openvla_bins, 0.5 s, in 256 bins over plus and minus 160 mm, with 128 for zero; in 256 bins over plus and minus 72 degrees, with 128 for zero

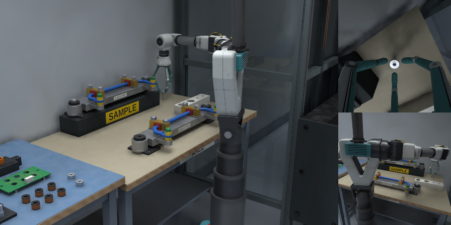R -30 -138 2801, 0 95 32, 99 5 -15, 39, tips 0 -26 199, 23 13 199, -23 13 199. Base. Camera 1648, 0 -95 -32

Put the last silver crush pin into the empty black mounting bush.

128 131 129 128 128 128 51 128 130 128 126 127 128 130 127 128 128 128 128
